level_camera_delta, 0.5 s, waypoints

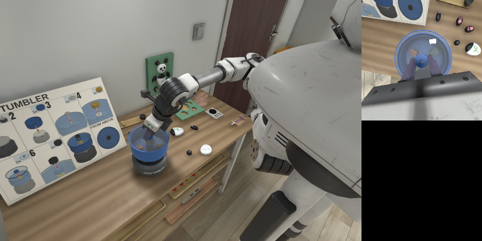R -75 498 522, -35 92 17, 43 0 90, 32. Base. Camera 671, 5 63 77, 100 -8 0

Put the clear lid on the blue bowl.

R500500500500500500514 B500500500
